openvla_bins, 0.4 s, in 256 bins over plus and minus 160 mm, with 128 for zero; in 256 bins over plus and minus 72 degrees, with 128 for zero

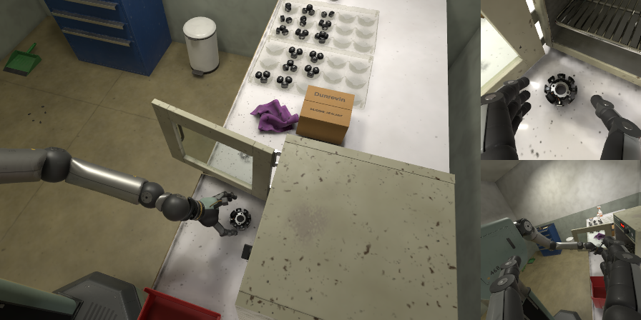R -358 404 326, 2 -82 58, 97 17 20, 126, tips 0 -75 145, 23 74 147, 0 74 147, -23 74 147. L -32 187 1059, 65 23 73, 16 89 -42, 98, tips 0 58 145, 23 -57 147, 0 -57 147, -23 -57 147. Camera 1084, -2 -52 -86

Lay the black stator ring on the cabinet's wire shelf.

128 128 128 128 128 128 255 128 128 128 128 128 128 128 128 128 128 128 128 147 142 160 128 128 128 192 128 126 128 128 129 128 128 129 128 128 129 128
